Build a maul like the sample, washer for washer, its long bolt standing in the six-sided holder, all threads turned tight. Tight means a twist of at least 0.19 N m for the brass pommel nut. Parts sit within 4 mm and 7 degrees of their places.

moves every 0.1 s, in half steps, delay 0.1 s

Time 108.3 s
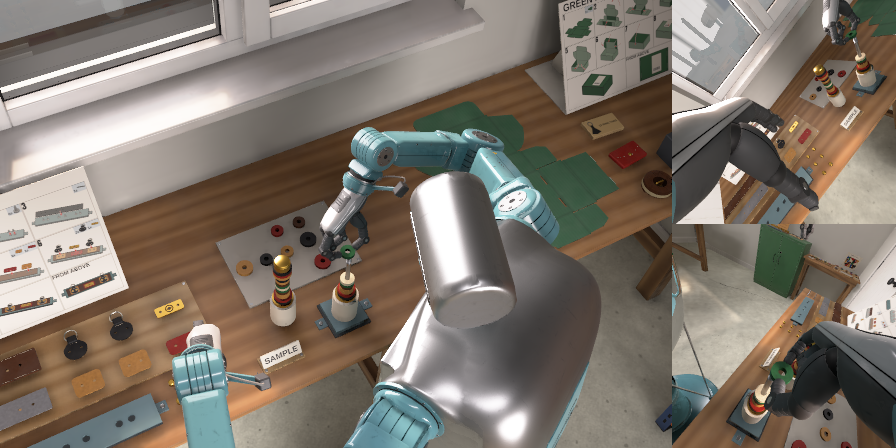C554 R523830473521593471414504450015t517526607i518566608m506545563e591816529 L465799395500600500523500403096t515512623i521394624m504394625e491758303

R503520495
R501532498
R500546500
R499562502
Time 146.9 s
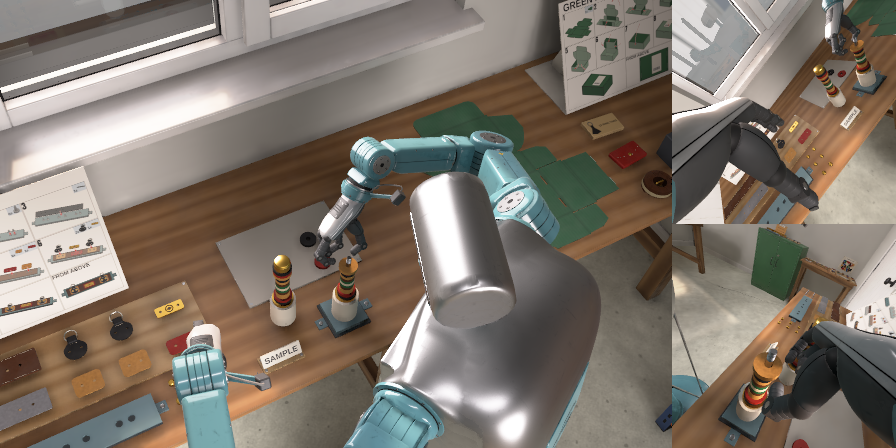C554 R520841478518593468413500450022t517521607i517572608m506545566e596817529 L465799395500600500523500403096t515512623i521394624m504394625e491759303

R479572560500502500500m500499505
R485584554m500500506
R485586554503502499500m500500504
R486586555503504499500m500500503
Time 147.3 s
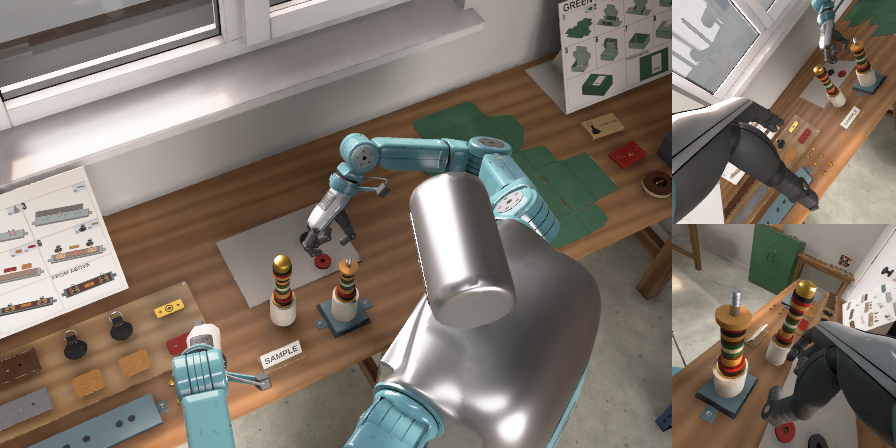C554 R515856493518593468413500451028t517517607i516576608m506544572e596822527 L465799395500600500523500403096t515512623i521394624m504394625e491759303

R487586554
R488586549
R489584540502502501500
R493572522
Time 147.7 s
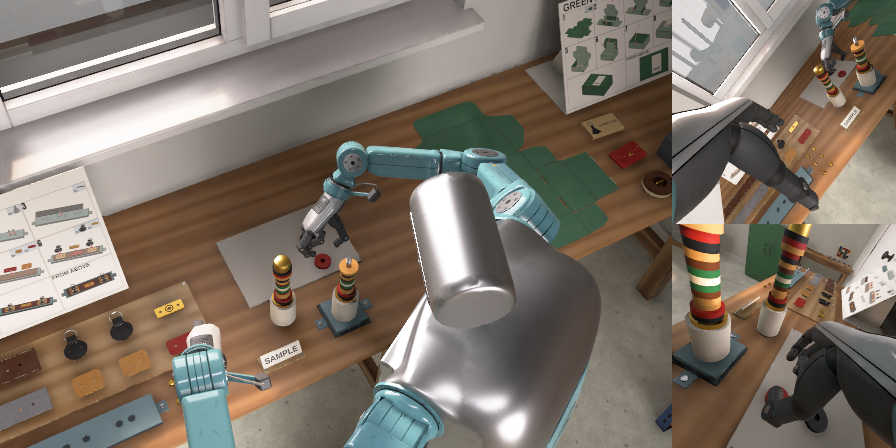C554 R512875504518593468412500452028t516517607i516577608m506544574e593827523 L465799395500600500523500403096t515512623i521394624m504394625e491759303

R498556506
R501540498
R501530498
R500516500
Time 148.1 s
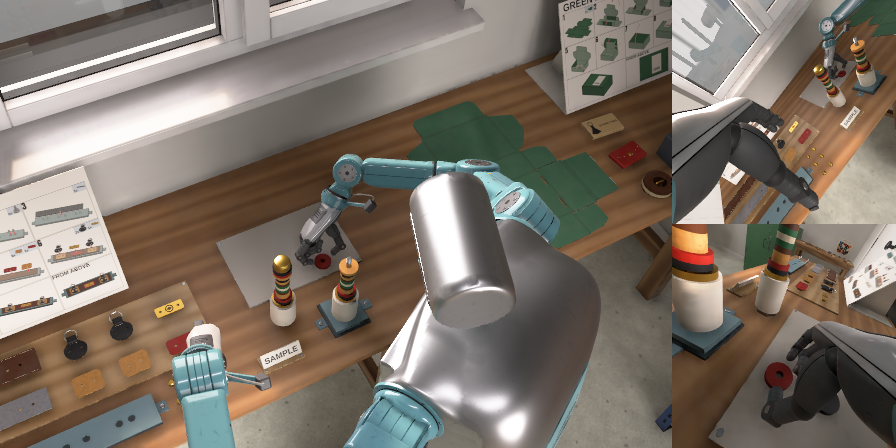C554 R512886505517593468412500453028t516517607i516577608m506544574e592830521 L465799395500600500523500403096t515512623i521394624m504394625e491759303

hold
hold
Rt500505500i501495500
hold
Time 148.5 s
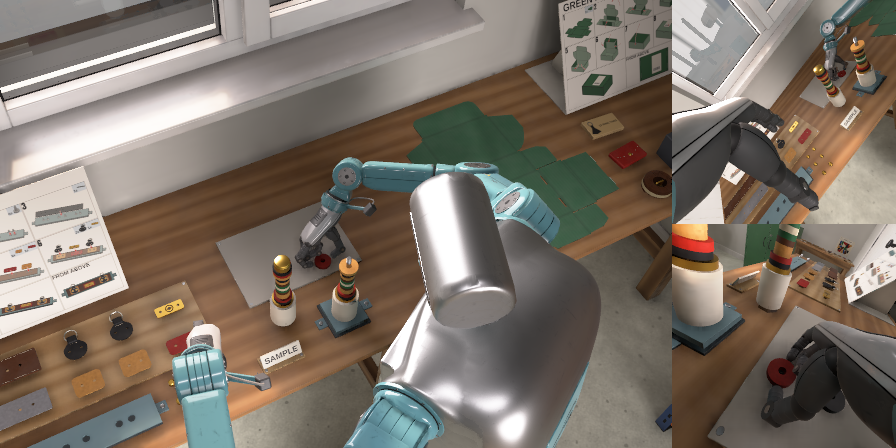C554 R512887505517593469412500453028t517517607i516576608m506544574e592830521 L465799395500600500523500403096t515512623i521394624m504394625e491759303

Rt500505500i501495500
Ri500495500
Rt500502500i500495500
Rt500499500i500499500
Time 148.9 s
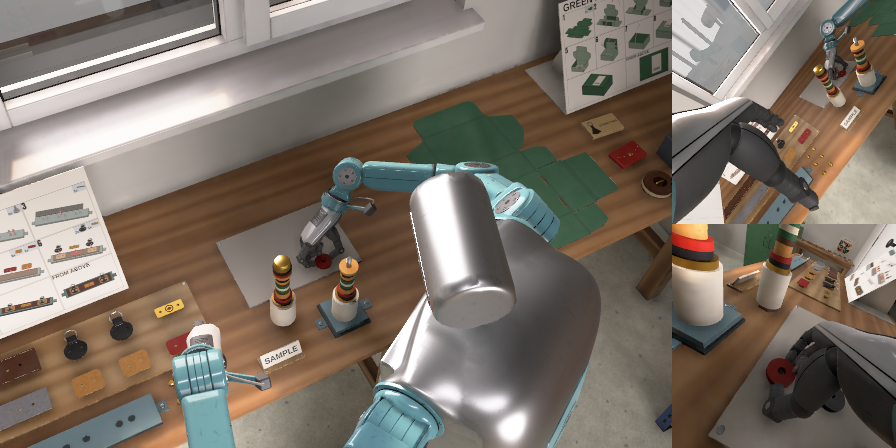C554 R512887505517593469412500453021t517521607i517570608m506544574e592830521 L465799395500600500523500403096t515512623i521394624m504394625e491759303

Rt499501499i500498499m500500498
Rm500500497
R500490500t500503499i501497499m500500497
R499472497m500500497
R501446491m500500497
